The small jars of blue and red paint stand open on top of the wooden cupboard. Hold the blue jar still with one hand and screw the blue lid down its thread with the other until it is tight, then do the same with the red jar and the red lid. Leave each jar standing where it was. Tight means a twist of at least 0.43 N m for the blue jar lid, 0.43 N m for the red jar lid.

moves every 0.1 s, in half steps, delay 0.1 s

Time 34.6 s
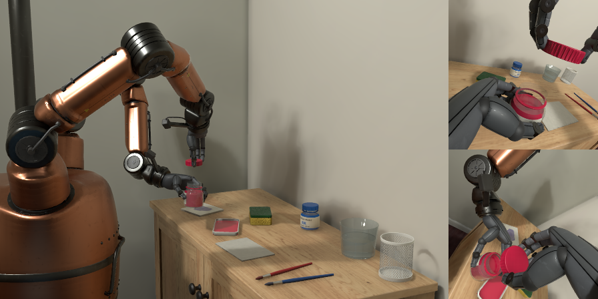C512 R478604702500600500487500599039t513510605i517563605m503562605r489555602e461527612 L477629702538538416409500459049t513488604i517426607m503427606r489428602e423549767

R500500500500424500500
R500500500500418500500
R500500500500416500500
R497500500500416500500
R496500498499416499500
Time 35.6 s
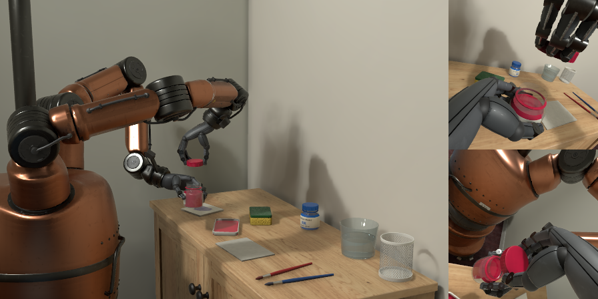C512 R478605702500600500400500491039t512510605i517563605m503562605r489555602e464553644 L477629702538538416409500459049t512488604i517426607m503427606r489427602e423549767

R499498499500454500500
R499498499500470500500
Lt500480496
hold
hold
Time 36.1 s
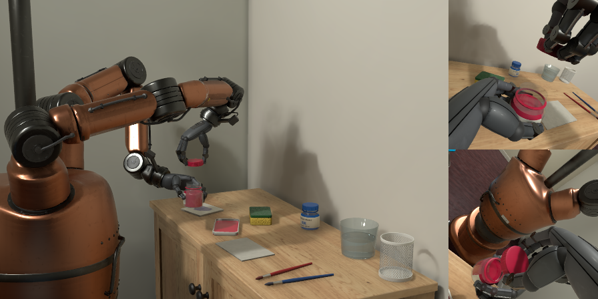C512 R478604702500600500405500468040t511510604i517563605m503562605r489555602e462554650 L477629702538538416409500459049t513488604i517426607m503427606r489427602e423549767

R497518505497500500500
R495536512494500503500
R495544512494500503500
R495540507
R497532500
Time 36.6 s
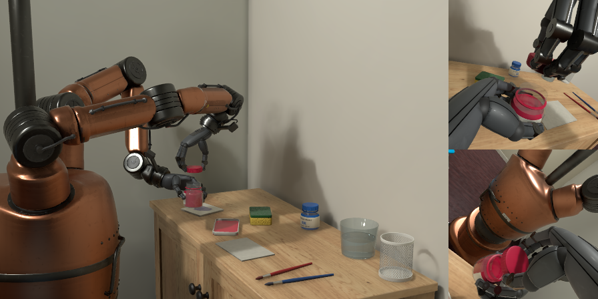C512 R477612704498600496405497468040t511510604i517563605m503562605r489555602e460560655 L477629702538538416409500459049t513488604i517426607m503427606r489427602e423549767

R499524499500500500500
hold
hold
hold
hold
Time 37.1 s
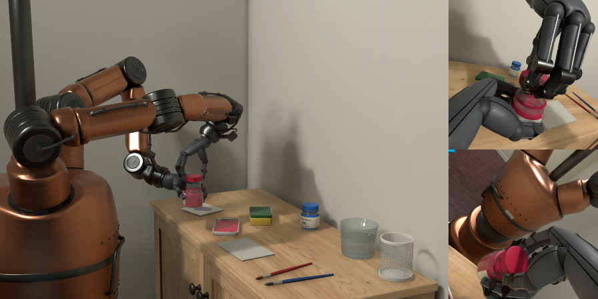C512 R477616704498600496405497468039t511510604i517563605m503562605r489555602e460561655 L477629702538538416409500459049t513488604i517426607m503427606r489427602e423549767

R500500500
Rt503524495m501490497
R499502499
R499504499
R499506499500504500500
R499508501500512500500
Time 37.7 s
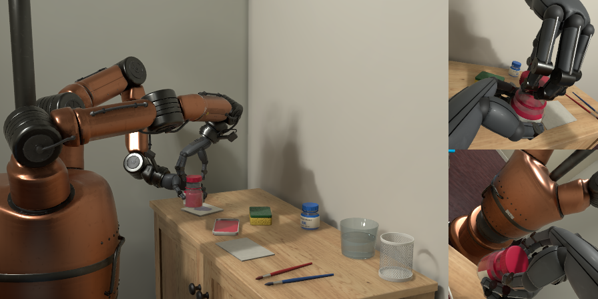C512 R476617703498600496405497468039t512510604i517563605m503562605r489555602e460562654 L477629702538538416409500459049t513488604i517426607m503427606r489427602e423549767

R500506500500520500500
R500504500499524499500e513504472
R500504500499526499500
R500506500501526499500
R500504500501522499500
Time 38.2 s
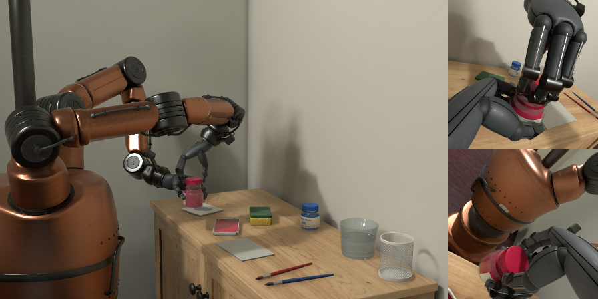C512 R476618704498600496401498487039t513510604i517563605m503562605r489555602e464562648 L477629702538538416409500459049t513488604i517426607m503427606r489427602e423549767

R499504499500516500500
R500504500500512500500
hold
hold
hold
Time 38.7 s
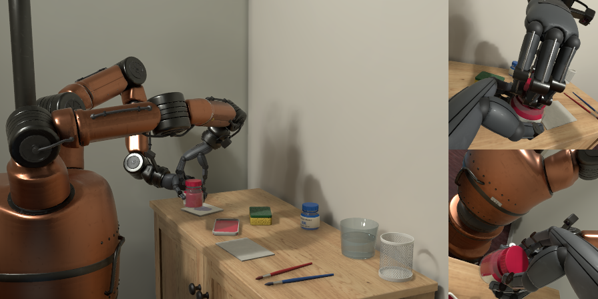C512 R476619704498600497400498499040t513510604i517563605m503562605r489555602e465562645 L478629702538538416409500459049t513488604i517426607m504427606r489427602e423549767

Rt502535490i499478493m501487496e497490503 Lt502469491i500510500m501518495r500505499
Rt503541486i499474491m501485495e493476507 Lt503462487i500515500m501520495r500506499
Rt504542485i500473491e489470512 Lt503460485i500516499m501522494r500507499
Re488470516
Re486472518 Li499516499r500507500
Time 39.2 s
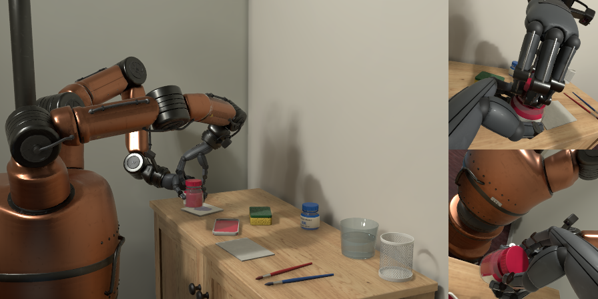C512 R476620704498600497400498499038t512511604i520562605m504562605r489555602e463557648 L477629702538538416409500459047t513487605i518427607m504428605r489428602e423549767

Re485472519 L500498500t503460485
R499500501e483474520
Re482476522
Re480478523
Re479482524
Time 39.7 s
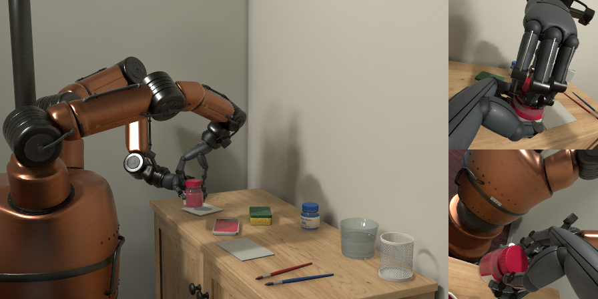C512 R476620704498600496400498499038t511511604i521562605m504562605r489555602e459550653 L478629702539538416409500459047t513487605i517427607m504428605r489428602e423549767

R499500499499498499500t507541485m500484495e479484524
Re479486524
R500498500501500499500e480488523
R500500500501514499500
R500500500499532499500
